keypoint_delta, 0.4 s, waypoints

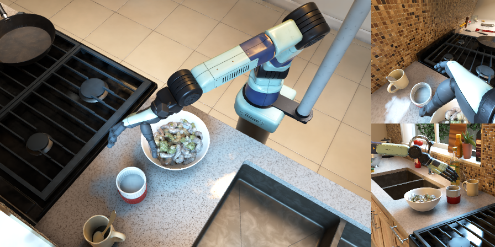R -134 854 446, -16 80 -58, -97 -1 25, 96, tips 15 -19 120, 21 113 121, 3 113 122, -12 113 118, -28 110 98. Camera 1045, 2 85 53, 100 -2 0

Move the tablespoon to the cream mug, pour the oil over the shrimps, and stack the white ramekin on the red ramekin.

R502480510501500500501500500t500500500i500500500m500500500r500499501l500500501
